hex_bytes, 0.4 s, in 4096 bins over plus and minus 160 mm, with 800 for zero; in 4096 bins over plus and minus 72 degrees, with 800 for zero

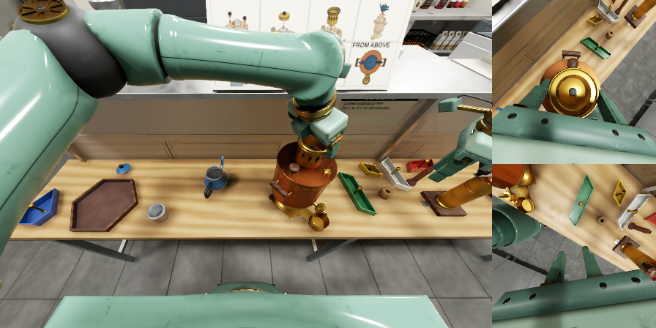R 462 319 230, 1 100 -2, 71 1 71, 32. L 172 282 294, 38 90 21, 51 -1 -86, 86. Base. Head 0 52. Camera 602, 0 78 62, 100 0 0

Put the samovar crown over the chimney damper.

800800800800800800B687BF7F88758008008004FD800800800800800
